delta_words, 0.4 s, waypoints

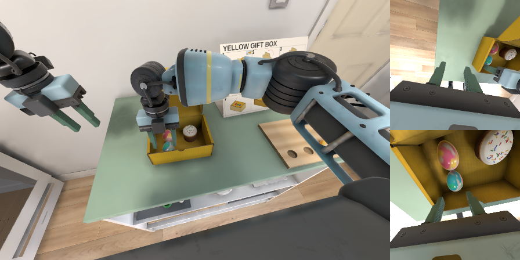R -101 369 253, 2 98 -21, 99 1 15, 53. L -296 266 243, 14 99 4, 97 -14 19, 44. Base. Head -12 50. Camera 452, 0 77 64, 100 0 0

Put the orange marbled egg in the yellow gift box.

R right 79 up 41 away 1 tipaway 7 cw 8 tipright 3 open 3 L right 0 B500500500 E499500
